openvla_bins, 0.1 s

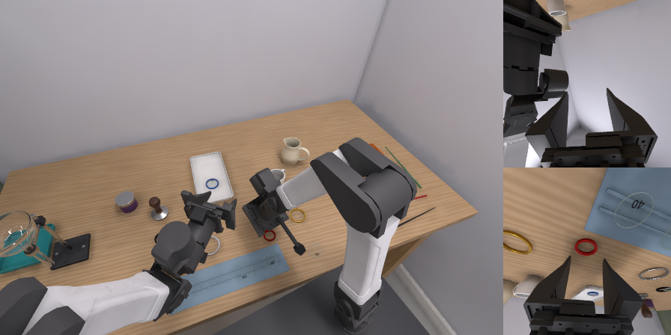R 49 198 800, -23 38 90, -83 41 -38, 57. L -76 81 639, 32 -73 60, -95 -24 21, 68. Camera 747, 0 -69 -73

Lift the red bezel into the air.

130 131 130 125 130 128 195 128 128 128 128 128 128 232
